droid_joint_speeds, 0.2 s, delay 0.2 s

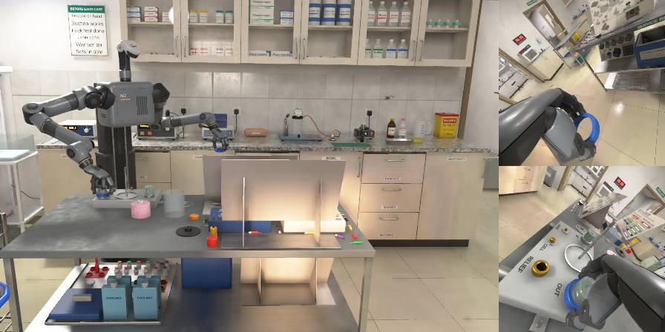R joints -20 78 -11 117 74 -32 -13, 435 -382 65, 0 0 -100, 84 54 0, 63, tips 17 7 124, 27 86 125, 6 86 125, -13 40 67. L joints -44 19 41 129 55 -66 -19, 241 545 113, -1 0 -100, -99 -16 1, 50, tips 17 -13 123, 27 -80 125, 6 -79 124, -14 -43 56. Torso joints 768. Base. Camera 2199 -1277 656, -66 71 -24, 73 68 2

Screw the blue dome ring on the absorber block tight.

[-0.09, -0.67, 0.41, -0.02, -0.22, -0.59, -0.27, 0.35, 0.000, 0.000, 0.000, 0.000, 0.000, 0.000, 0.000, 0.000, 0.000, 0.000, 0.000, 0.000, 0.00, 0.00, 0.00, 0.00, 0.00, 0.00, 0.00, 0.64, 0.000, 0.000, 0.000, 0.000, 0.000, 0.000, 0.000, 0.000, 0.000, 0.000, 0.000, 0.000, 0.002, 0.000, 0.000, 0.00]
